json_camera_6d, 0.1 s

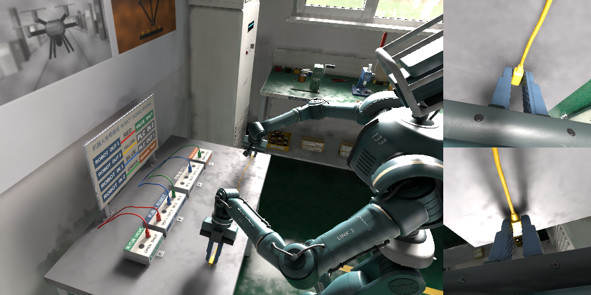R 157 33 1433, 1 51 86, -95 -27 18, 14. L -30 357 924, -23 96 17, 95 26 -19, 16. Base. Camera 1624, 5 -83 -55
{"right": {"position": [0.157, 0.033, 1.433], "rotation": [-0.320, 0.817, -0.480, -0.947, -0.268, 0.175], "gripper": 0.014}, "left": {"position": [-0.030, 0.357, 0.924], "rotation": [0.223, -0.121, 0.967, 0.947, 0.262, -0.185], "gripper": 0.016}, "base": [0.000, 0.000, 0.000]}

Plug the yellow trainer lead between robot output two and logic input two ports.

{"right": {"position": [0.157, 0.033, 1.433], "rotation": [-0.320, 0.817, -0.480, -0.947, -0.269, 0.174], "gripper": 0.000}, "left": {"position": [-0.030, 0.357, 0.924], "rotation": [0.222, -0.121, 0.967, 0.947, 0.261, -0.185], "gripper": 0.000}, "base": [0.000, 0.000, 0.000]}
